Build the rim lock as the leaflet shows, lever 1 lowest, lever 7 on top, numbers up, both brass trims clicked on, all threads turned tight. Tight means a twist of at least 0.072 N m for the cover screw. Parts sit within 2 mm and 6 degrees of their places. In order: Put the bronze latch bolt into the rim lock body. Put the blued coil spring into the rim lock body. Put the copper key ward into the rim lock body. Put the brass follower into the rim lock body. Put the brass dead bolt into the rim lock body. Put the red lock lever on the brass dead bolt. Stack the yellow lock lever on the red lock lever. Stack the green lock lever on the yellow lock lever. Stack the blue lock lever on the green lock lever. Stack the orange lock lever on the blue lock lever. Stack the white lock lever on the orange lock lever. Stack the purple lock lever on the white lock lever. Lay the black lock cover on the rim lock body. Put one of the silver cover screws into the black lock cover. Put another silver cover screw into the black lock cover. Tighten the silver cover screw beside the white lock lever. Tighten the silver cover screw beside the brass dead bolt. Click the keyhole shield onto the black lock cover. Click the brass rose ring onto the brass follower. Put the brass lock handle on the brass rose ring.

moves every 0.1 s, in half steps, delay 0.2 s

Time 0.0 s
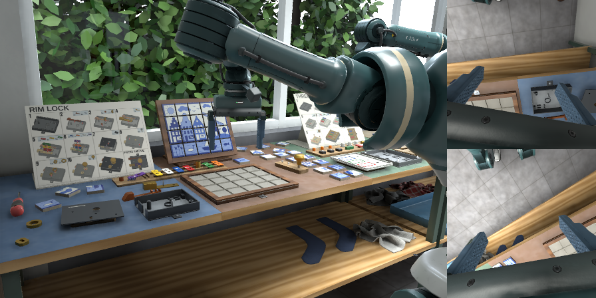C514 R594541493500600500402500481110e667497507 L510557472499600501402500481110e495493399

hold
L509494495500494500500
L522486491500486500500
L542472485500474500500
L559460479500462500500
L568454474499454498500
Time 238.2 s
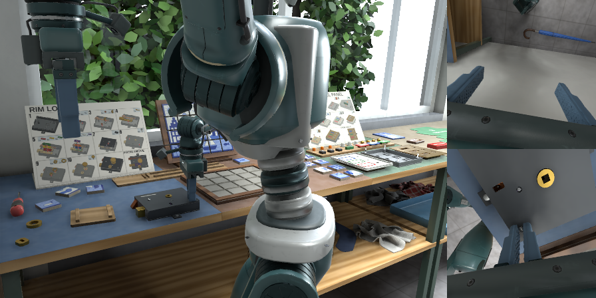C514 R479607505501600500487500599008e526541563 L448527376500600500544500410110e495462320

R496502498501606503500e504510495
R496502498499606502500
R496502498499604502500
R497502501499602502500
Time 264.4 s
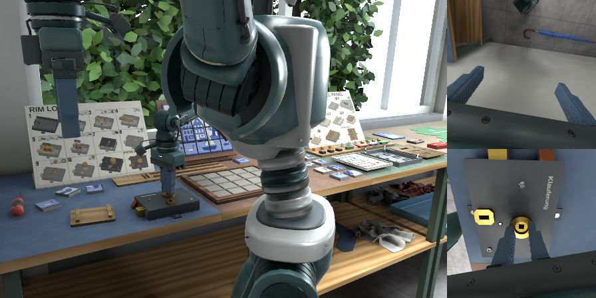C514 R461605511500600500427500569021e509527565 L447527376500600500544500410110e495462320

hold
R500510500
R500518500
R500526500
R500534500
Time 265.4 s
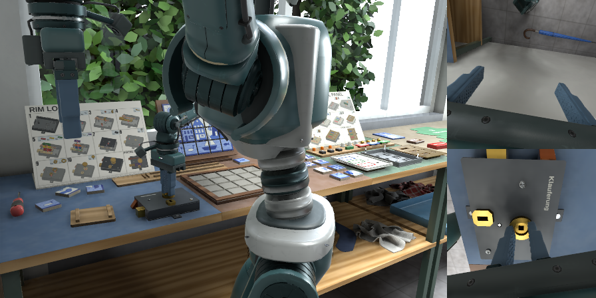C514 R461605511500600500427500569021e509528565 L448527376500600500544500410110e495462320

R501502498
hold
hold
hold
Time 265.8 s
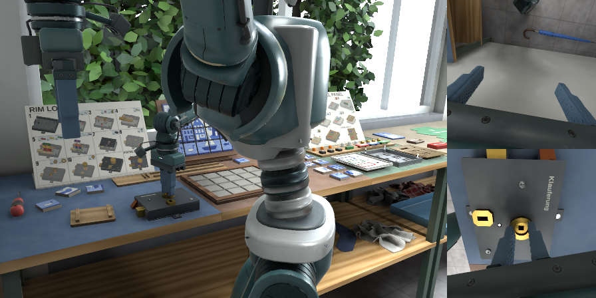C514 R461605511501600500427500569021e509528565 L447527376500600500544500410110e495462320

hold
R500480500
R502458501
R509446509500504500500
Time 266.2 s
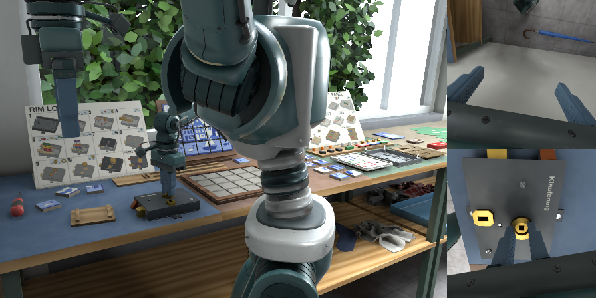C514 R461604511500600500427500569021e509527565 L447527376500600500544500410110e495462320

R522446519501508498538
R546458539504518497500
R569472559504528495500
R585486573503536495500
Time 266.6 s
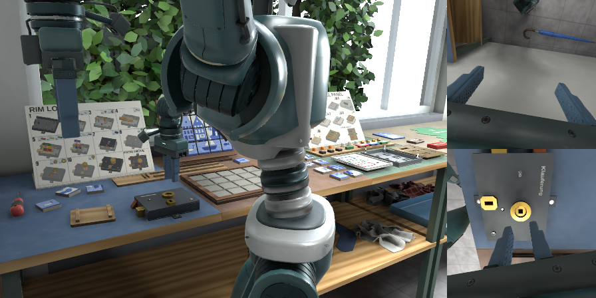C514 R467593515501600501433500574035e517521568 L447527376500600500544500410110e495462320

R592498577503538493500
R596502578503540493500
R593502579503540493500
R595500580503538493500e617454469
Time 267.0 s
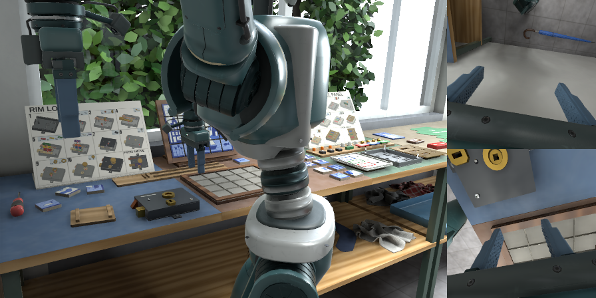C514 R486591531506600502456501590059e543512568 L447527376500600500544500410110e495462320

R596500578503538493500e606456459
R596500578502540492500
R596500578502540492500
R596500578502540492500
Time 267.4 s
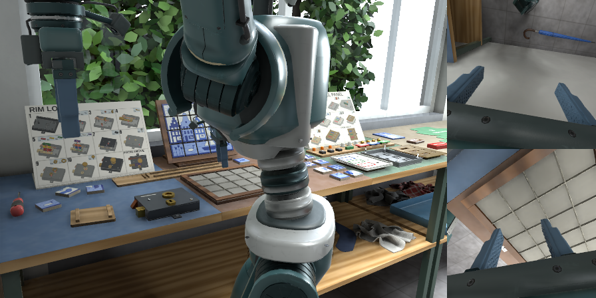C514 R507591548512599501484501599059e566501559 L448527376500600500544500410110e495462320

R596500578500538491500e554472457
R594500578499538493500e546480460
R594500578499540493500e532484469
R594498578499540493500e522488477
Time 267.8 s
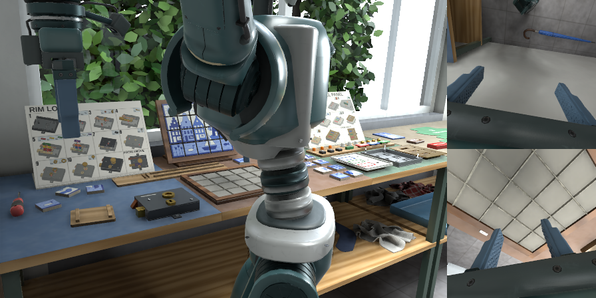C514 R528591565517598496514501599059e579494549 L447527376500600500544500410110e495462320

R594498578499538493500e517496484
R593500575497538492500e511506492
R593500575497538492500
R592500577497538492500
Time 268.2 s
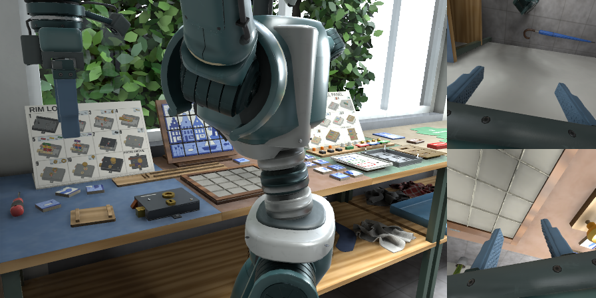C514 R552591584521597488546501589059e582493546 L447527376500600500544500410110e495462320

R591500574496540494500
R587500572496538494500e483530521
R579500566498534495500
R561506553498526495500
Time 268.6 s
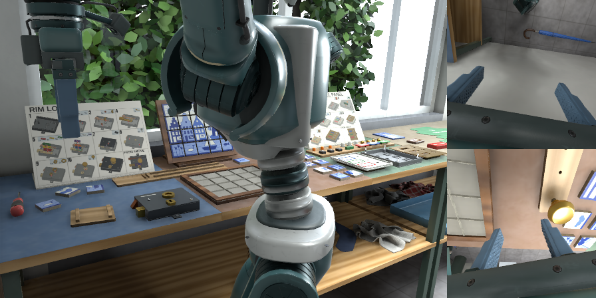C514 R570591598520596479567502574059e580498549 L447527376500600500544500410110e495462320

R539510534499516497500
R518508517501508498500
hold
hold
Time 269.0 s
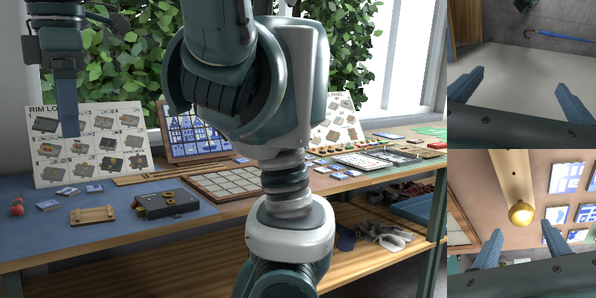C514 R579592606519595475577501563059e575503554 L447527376500600500544500410110e495462320

hold
R500510500
R498522499502502501500
R497524501
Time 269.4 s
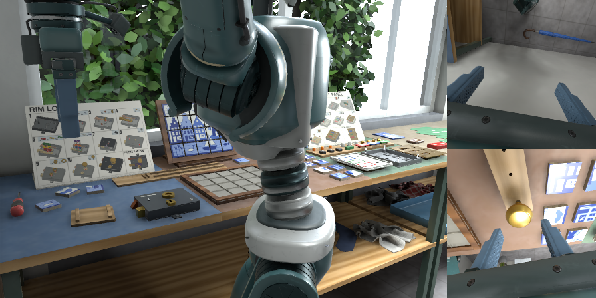C514 R579593606519595476577500563059e575503554 L447527376500600500544500410110e495462320

R499520502
R498520499
R498520499
R500518500
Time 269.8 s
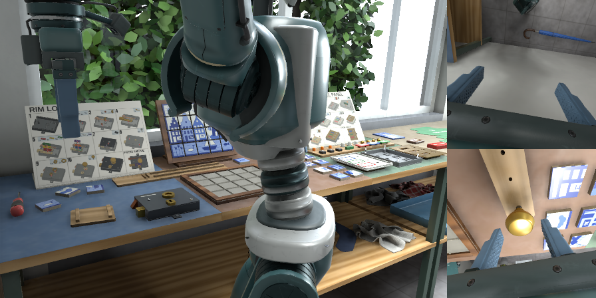C514 R579598606519595476578500563059e574506555 L447527376500600500544500410110e495462320

R500518500
hold
hold
R500500500
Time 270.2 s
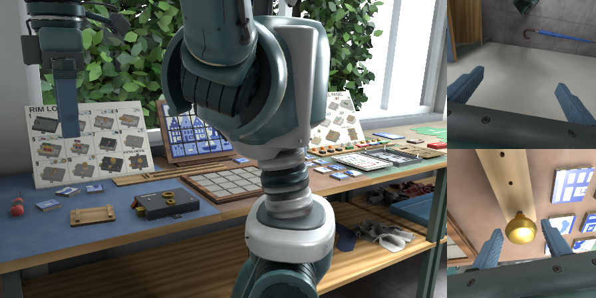C514 R579601606519595476578500563059e573507556 L447527376500600500544500410110e495462320

R500500500500500500460
R500500500500500500460
R500500500500500500460
R500500500500500500460
R500500500500500500490
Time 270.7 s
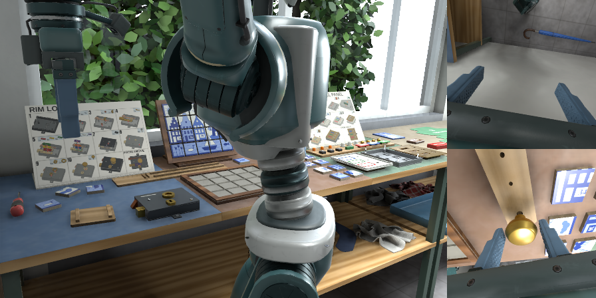C514 R579601606519595476578500563046e573507556 L447527376500600500544500410110e495462320

R500500500500500500490
R500500500500500500490
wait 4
R500492500
R500484500
R500480500
R502478501
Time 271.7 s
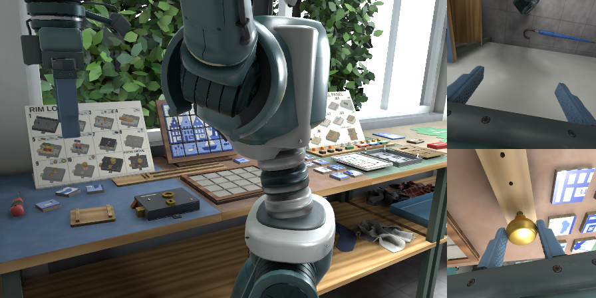C514 R579600606519595476578500563046e573506555 L447527376500600500544500410110e495462320

R500470500
R499462497e518486486
R487462490500496500500
R473466478498490499500
